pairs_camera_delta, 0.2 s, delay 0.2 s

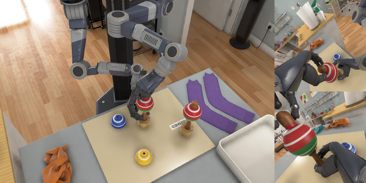R 32 116 1121, 56 82 -8, -77 49 -41, 26, tips 16 25 124, 24 65 125, 8 68 125, -10 42 57, -22 41 51. L 36 12 993, 0 64 77, 91 -32 27, 30, tips 17 -24 124, 25 -68 125, 6 -69 125, -10 -42 57, -22 -41 51. Base. Camera 1016, 0 -64 -77

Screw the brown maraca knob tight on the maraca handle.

R: position x=-2 y=-1 z=+1 rotation rx=+0.0 ry=+0.0 rz=+0.1 grip=+12 thumb thumb_x=-1 thumb_y=-6 thumb_z=+0 index index_x=-1 index_y=+9 index_z=+0 middle middle_x=-1 middle_y=+6 middle_z=+0 ring ring_x=+0 ring_y=-2 ring_z=+8 little little_x=+1 little_y=-2 little_z=+7 | L: position x=+0 y=-1 z=-2 grip=+11 thumb thumb_x=-2 thumb_y=+5 thumb_z=+0 index index_x=-1 index_y=-7 index_z=+0 middle middle_x=+0 middle_y=-6 middle_z=+0 ring ring_x=+0 ring_y=+2 ring_z=+8 little little_x=+1 little_y=+2 little_z=+7 | base forward=+0 left=+0 turn_left=+0.0
